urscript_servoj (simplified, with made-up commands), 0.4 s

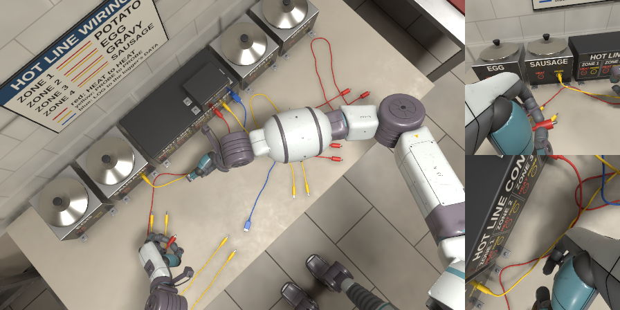R joints 80 38 -73 99 -110 63 -26, 742 10 88, 21 87 -44, 5 -46 -89, 12, tips 24 35 133, 26 81 135, 9 54 93. L joints 102 66 -104 122 -140 47 -84, 644 201 114, 2 -40 -91, -98 -18 5, 1, tips 25 -42 132, 27 -71 135, 9 -56 78. Torso joints 500. Base. Camera 539 7 1260, 13 -12 -98, -73 -68 -2
right: servoj([1.3944, 0.6631, -1.2776, 1.7218, -1.9146, 1.1052, -0.4593])
right: rq_move(229)
right: set_thumb([0.024, 0.035, 0.133])
right: set_index([0.026, 0.081, 0.135])
right: set_middle([0.009, 0.054, 0.093])
left: servoj([1.7763, 1.1489, -1.8097, 2.1380, -2.4369, 0.8121, -1.4629])
left: rq_move(253)
left: set_thumb([0.025, -0.042, 0.132])
left: set_index([0.027, -0.071, 0.135])
left: set_middle([0.009, -0.056, 0.078])
set_torso([0.500])
set_base([0.000, 0.000, 0.0000])

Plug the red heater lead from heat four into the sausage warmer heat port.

right: servoj([1.3954, 0.6630, -1.2771, 1.7221, -1.9145, 1.1060, -0.4590])
right: set_middle([0.009, 0.054, 0.092])
left: servoj([1.8108, 1.0074, -1.7464, 2.0688, -2.3570, 1.1697, -1.0737])
left: rq_move(255)
left: set_thumb([0.027, -0.060, 0.123])
left: set_index([0.030, -0.054, 0.127])
left: set_middle([0.009, -0.056, 0.077])
